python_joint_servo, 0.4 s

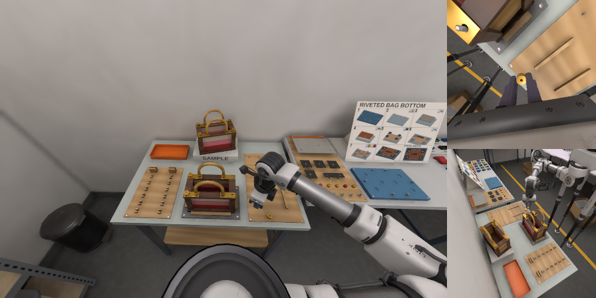R joints 91 87 -95 138 -95 88 -15, 543 -118 97, 1 0 -100, 88 -47 0, 18. Torso joints 676. Base. Camera 252 3 665, 72 3 -70, 4 -100 0
arm.servo_j([1.582, 1.525, -1.652, 2.404, -1.665, 1.543, -0.254])
arm.gripper.move(0.018)
torso.move(0.676)
base.move(0.000, 0.000, 0.000)

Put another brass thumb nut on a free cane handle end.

arm.servo_j([1.455, 1.602, -1.472, 2.353, -1.478, 1.616, -0.847])
arm.gripper.move(0.000)
torso.move(0.673)
